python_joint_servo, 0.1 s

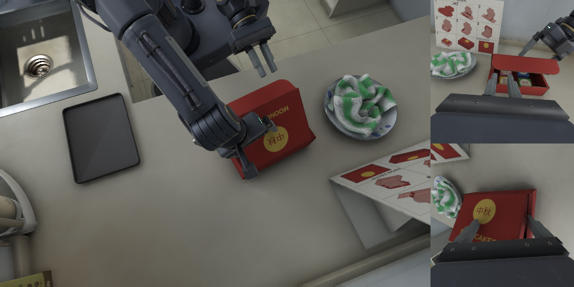R joints 14 28 8 84 5 64 1, 524 -221 99, 10 47 -88, -17 -86 -48, 106. L joints -97 43 -43 128 66 -35 -25, 408 -77 140, 92 -17 -34, -18 -98 0, 22. Torso joints 394. Base. Camera 658 -453 748, -27 22 -94, 63 78 0
right.servo_j([0.247, 0.484, 0.147, 1.470, 0.090, 1.110, 0.020])
right.gripper.move(0.106)
left.servo_j([-1.689, 0.750, -0.759, 2.229, 1.159, -0.605, -0.439])
left.gripper.move(0.022)
torso.move(0.394)
base.move(0.000, 0.000, 0.000)

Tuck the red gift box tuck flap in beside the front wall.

right.servo_j([0.199, 0.498, 0.126, 1.476, 0.032, 1.100, 0.070])
left.servo_j([-1.657, 0.775, -0.736, 2.059, 1.468, -0.501, -0.774])
torso.move(0.393)
